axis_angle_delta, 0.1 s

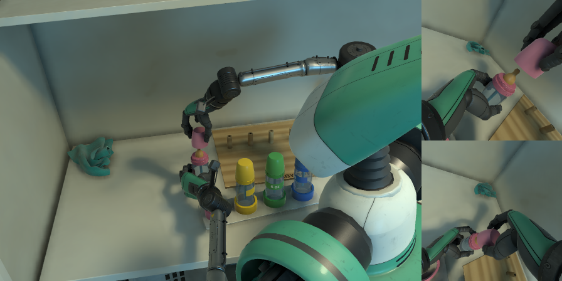R 587 -160 202, 2 -2 -100, 99 11 2, 37, tips 15 17 124, 24 69 125, 6 71 125, -10 43 56, -22 41 51. L 591 -163 66, 40 -85 -33, -90 -43 0, 43, tips 17 -17 124, 25 -74 125, 8 -76 125, -10 -43 56, -22 -42 51. Base. Camera -126 545 883, 56 -60 -57, -76 -65 -6

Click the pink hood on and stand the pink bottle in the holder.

right position: 0.0 0.5 -1.4; rotation: -0.65 -0.76 0.00 5.2; gripper: 2.2; thumb: 0.1 2.2 -0.4; index: -0.2 -1.1 -0.3; middle: 0.0 -1.0 -0.3; ring: 0.0 0.0 0.0; little: 0.0 0.0 0.0
left position: 0.0 0.1 -0.6; rotation: 0.11 0.98 0.18 0.8; gripper: 2.8; thumb: 0.5 -4.4 -1.6; index: -0.4 2.3 -0.6; middle: -0.2 2.2 -0.7; ring: 0.0 0.0 0.0; little: 0.0 0.0 0.0
base: 0.0 0.0 0.0
